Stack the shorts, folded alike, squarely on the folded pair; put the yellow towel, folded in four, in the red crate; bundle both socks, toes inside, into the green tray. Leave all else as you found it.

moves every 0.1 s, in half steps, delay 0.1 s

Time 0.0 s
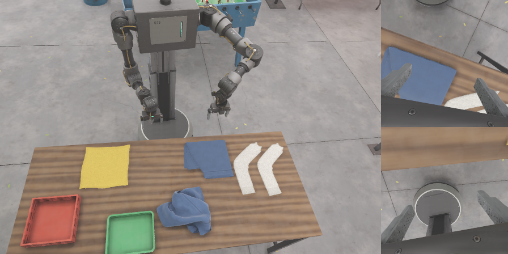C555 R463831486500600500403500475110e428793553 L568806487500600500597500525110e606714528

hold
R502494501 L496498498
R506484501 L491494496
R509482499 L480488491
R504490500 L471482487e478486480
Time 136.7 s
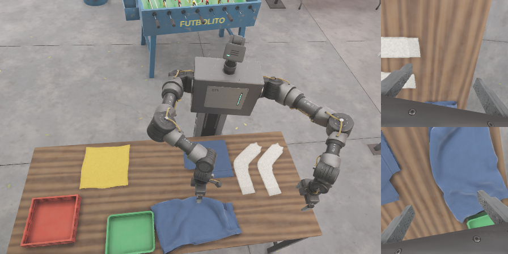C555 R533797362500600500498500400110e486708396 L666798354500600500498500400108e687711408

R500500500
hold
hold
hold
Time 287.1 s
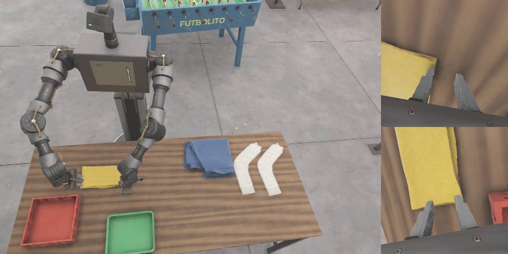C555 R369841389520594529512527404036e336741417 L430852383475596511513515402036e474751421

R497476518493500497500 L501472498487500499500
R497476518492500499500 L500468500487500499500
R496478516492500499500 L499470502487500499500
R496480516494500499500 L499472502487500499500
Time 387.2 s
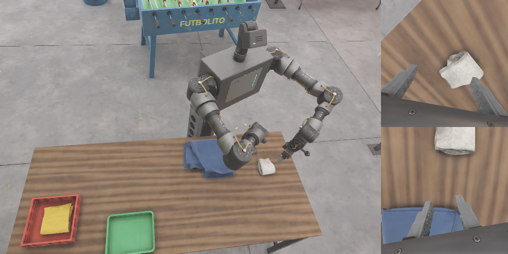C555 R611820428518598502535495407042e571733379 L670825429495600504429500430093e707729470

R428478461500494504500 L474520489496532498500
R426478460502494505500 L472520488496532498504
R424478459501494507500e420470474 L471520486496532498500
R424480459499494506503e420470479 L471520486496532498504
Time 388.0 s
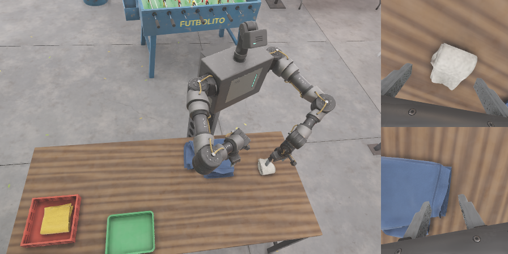C555 R580811410510599504544499410049e535722367 L658834423499600502405499470109e696734460

R450486474 L482512492498522499500
R470490483501498503500 L489508495498514499500
R486494492 L494504498
L500502500
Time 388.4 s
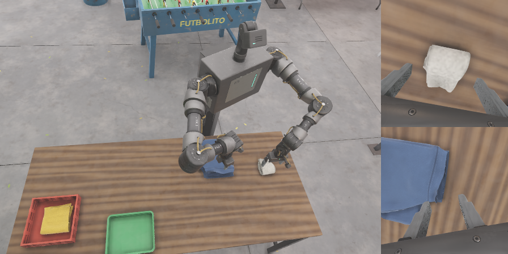C555 R570808405508600505546501411049e521719367 L654836422500600500401500484109e693735458

L502500501500500500500
hold
L500500500
L500506500e495496496
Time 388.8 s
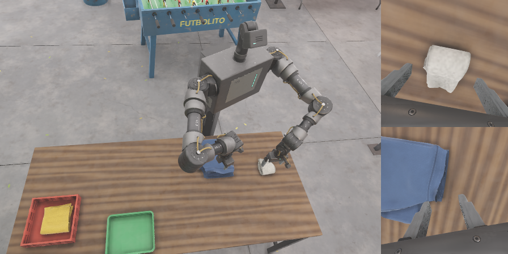C555 R570808405508600505546501411049e520719367 L655837422500600500401500484109e692735458

L499512502e493502495
L499522502
L498534504
L498540504
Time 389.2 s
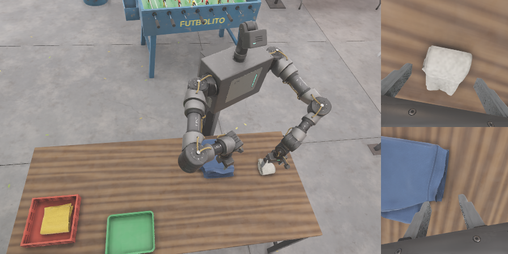C555 R570808405508600505546501411049e520719367 L655840422500600500401500484109e692736457

L498540504
L498542504
L498542504
L499540502
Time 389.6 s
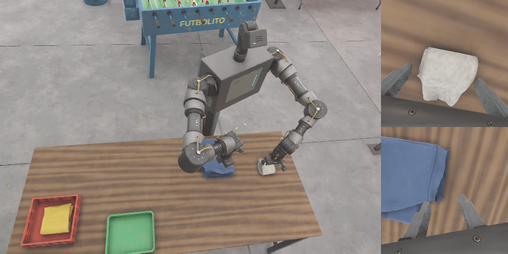C555 R570808405508600505546501411049e520719367 L654848423500600500401500484109e690743457

L500536500
L500528500
L500518500
hold
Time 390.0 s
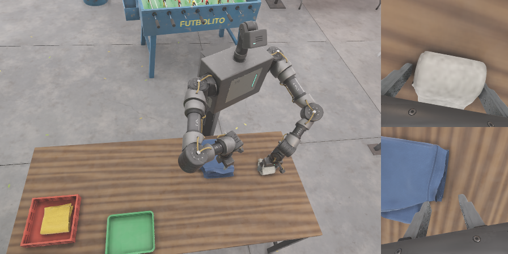C555 R570808405508600505546501411049e520719367 L654856423500600500401500484109e687748458

L499502502
hold
hold
L500500500500500500476
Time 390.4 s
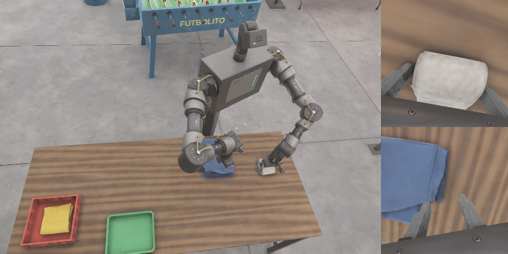C555 R570808405508600505546501411049e520719367 L654857423500600500401500484109e687749458

L500502500500500500460
L500502500500500500460
L500500500500500500490
L500500500500500500490
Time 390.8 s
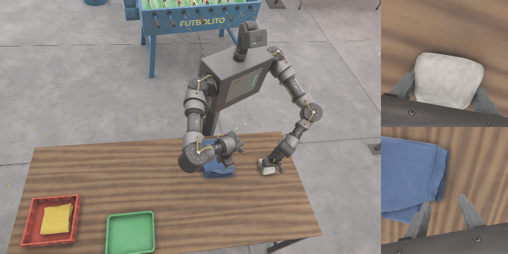C555 R570808405508600505546501411049e520719367 L654857423500600500401500484070e687749458

L500500500500500500493
hold
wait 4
L500500500500500500490
L500500500500500500490
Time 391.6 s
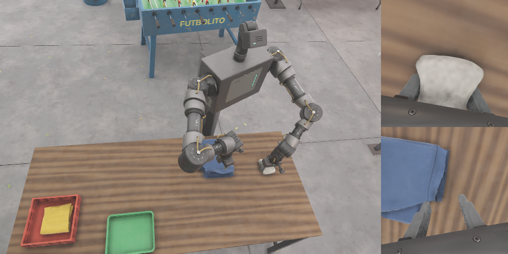C555 R570808405508600505546501411049e520719367 L654857423500600500401500484060e687749458

L500500500500500500490
L500500500500500500490
L500500500500500500490
hold
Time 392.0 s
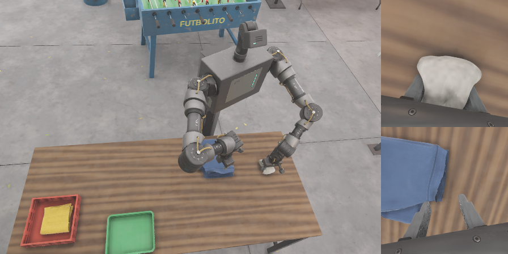C555 R570808405508600505546501411049e520719367 L654857423499600500401500484045e687749458

hold
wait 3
L500496500
L500492500
L502484501
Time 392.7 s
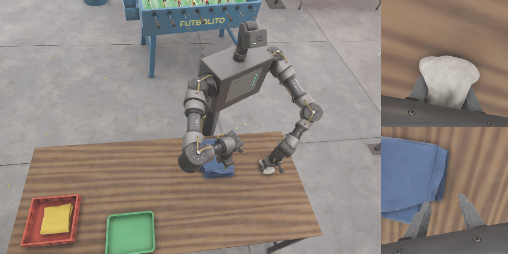C555 R570808405508600505546501411049e520719367 L654856423499600500401500484042e687749458

L502478501
L500474500
L500472500500500500497
L500472500500500500496
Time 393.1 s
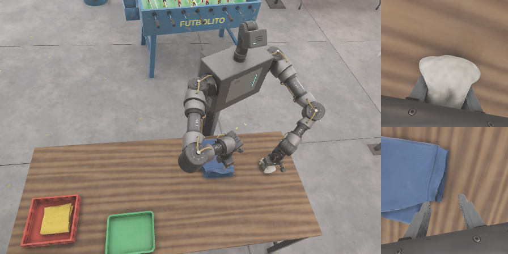C555 R570808405508600505546501411049e520719367 L654852423500600500401500484041e689746458

L499476502500500500509
L500482500
L500488500
L500492500
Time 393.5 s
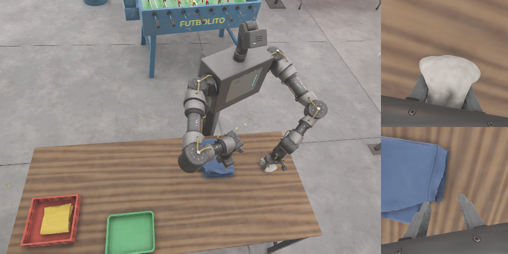C555 R570808405508600505546501411049e520719367 L654847423500600500401500484041e690743458

hold
hold
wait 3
L501490503500500500497
L503478503500500500491
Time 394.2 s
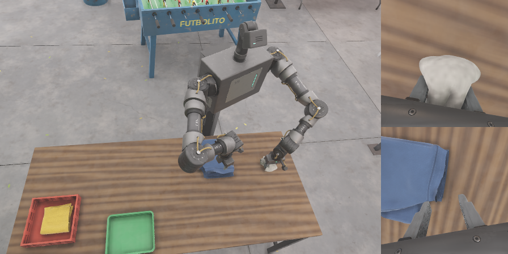C555 R570808405508600505546501411049e520719367 L654846423500600500401500484041e690742458

L508458506
L515444511
L530448517500494500500
L544460525502488501500
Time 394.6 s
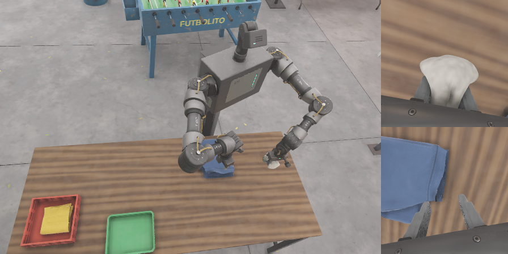C555 R570808405508600505546501411049e520719367 L656837425500600500401500484034e694736459

L557470531502486501500e546468535
L561474535500484500500
L561476535500482500500
L561476535500482500500
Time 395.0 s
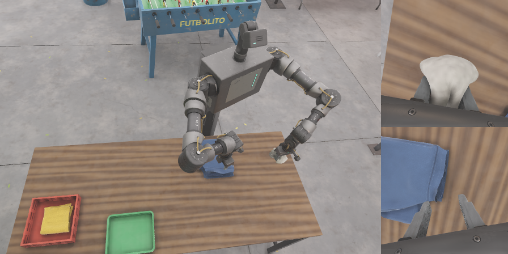C555 R570808405508600505546501411049e520719367 L668831431499600500404499473033e704730466

L562476533500484500500
L562476533500484500500
L559478534503484499500
L555480530503484499500
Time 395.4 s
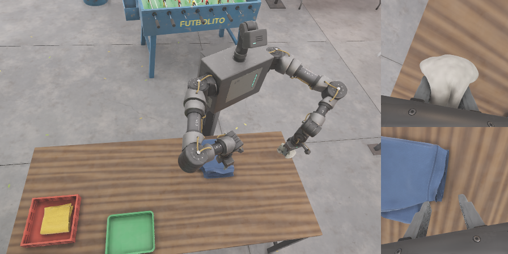C555 R570808405508600505546501411049e520719367 L681826438499600500408499461033e714726478

L543484522500488500500
L526490515500494500500
L512496507
L504498502500498500500
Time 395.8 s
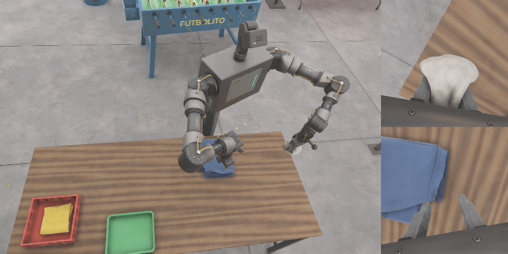C555 R570808405508600505546501411049e520719367 L689823443500600500411500455033e719723486

hold
hold
hold
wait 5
B500500498
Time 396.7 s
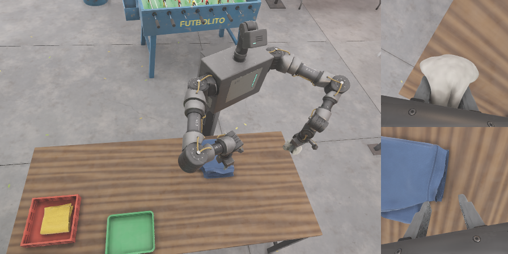C555 R570808405508600505546501411049e520719367 L689823443500600500411500454033e719723486

B499500495
B499500492
B499500491
B499500489
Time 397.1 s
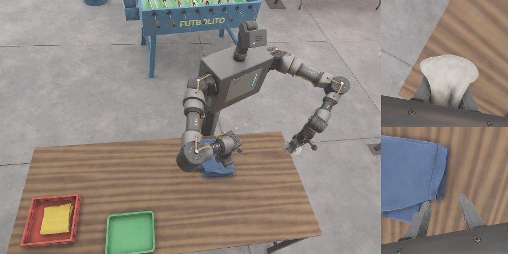C555 R569808405508600505545501411049e518719368 L688823441499600500410500456033e719723484

B498500487
B498500485
B498500484
B498500484
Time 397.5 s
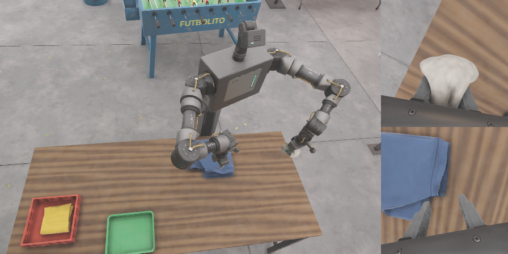C555 R564808406508600504541501409049e512719371 L684823437500600500409500459033e717723479

B498500483
B498500483
B498500484
B498500485
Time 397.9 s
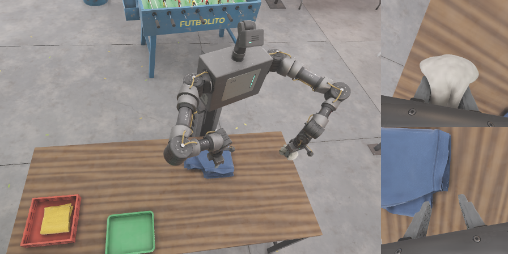C555 R558808407508600504536501407049e505719375 L680823432500600500407500464033e715723473

B498500487
B499500489
B499500490
B499500492
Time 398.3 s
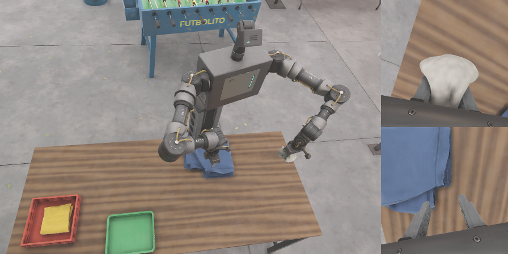C555 R553808409508600504533501405049e499719378 L676823429500600500405500468033e713723468

B499500495
hold
B500500497
B499500493
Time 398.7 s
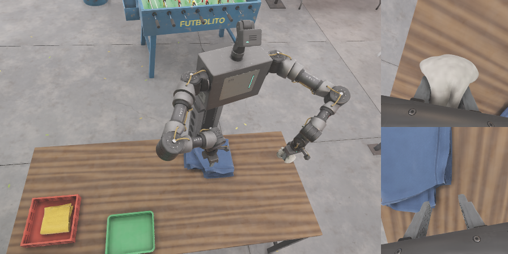C555 R552808409508600503531501405049e496719380 L675823427500600500405500469033e712723466

B498500487
B498500481
B497500475
R497500501 B496500468
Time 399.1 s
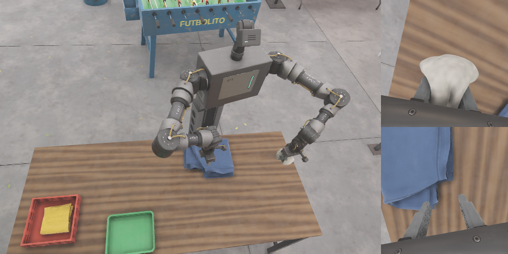C555 R548808411508600503528501404049e491719383 L672823424499600500404500472033e710723461

R497500501 L498500499 B495500463
B495500458
B494500452
L497498501 B493500447
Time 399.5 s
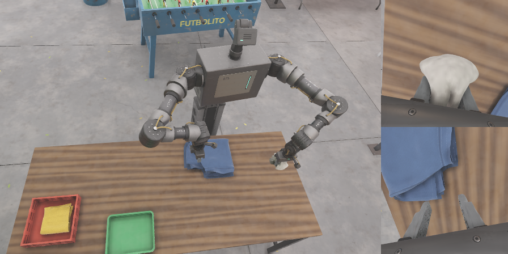C555 R534808417509600502515501401049e476719395 L658823414500600500401500485033e702723448

L497498501 B493500443
B492500438
B492501434
R499500502 L500500500 B491501430
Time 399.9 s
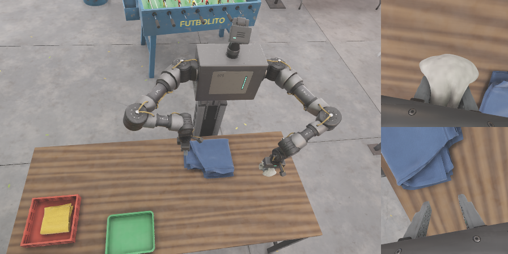C555 R516808428509600501497501400049e456719416 L638823403500600500400500503033e688723429

L498500499500502500500 B491501426
B490501424
L499498502 B490501422
B490501420
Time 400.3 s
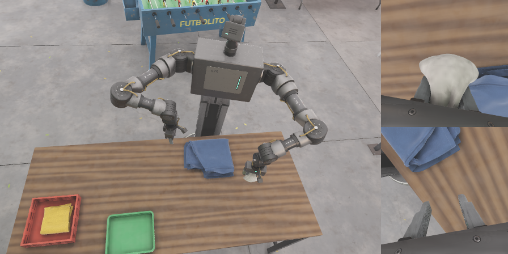C555 R496808447509600499474501403049e436719448 L609823394500600501404500527033e664723409

B490501419
B489501417
B489501417
B490501416
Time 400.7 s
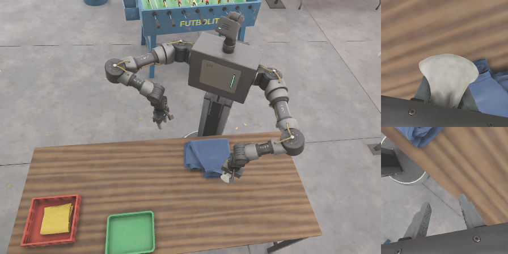C555 R480808472508600496451501413049e422719488 L577823393500600501413500550033e634723394

B490501416
B490501418
B489501417
B490501419
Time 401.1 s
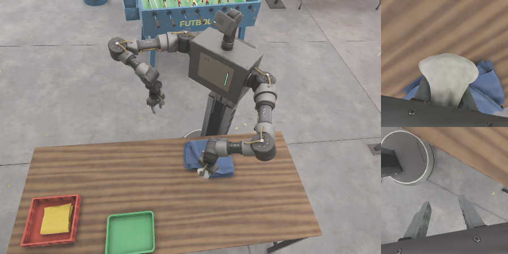C555 R471808501507600494430501428049e419719531 L544823400500600501429500570033e599723386

B490501423
B490501424
B491501428
B492501431
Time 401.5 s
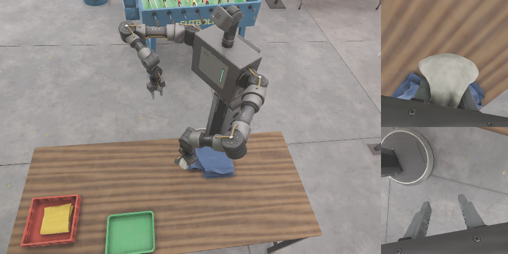C555 R470808530505600493415501447049e426719572 L517823414500600501448500585033e566723387

B492501435
B492501438
B493501443
B494501448
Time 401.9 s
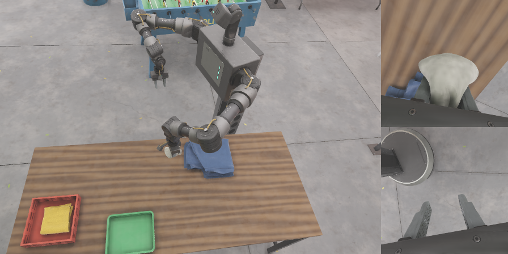C555 R474808553504600492406501465049e440719604 L497823430500600500466500594033e539723394

L503500499 B494501453
B495501457
B496501463
L501500498 B496501469
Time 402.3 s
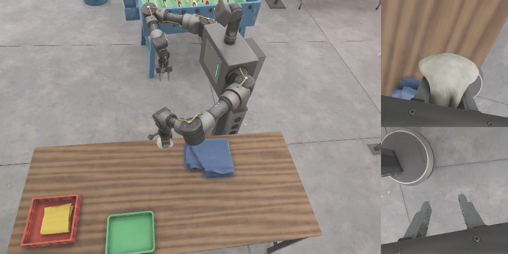C555 R479808568503600491402501478049e454719625 L485823444500600500479500598033e521723403

B497501475
R501500498 B498501482
B498501487
R499500497 L502500496500498500500 B499501493
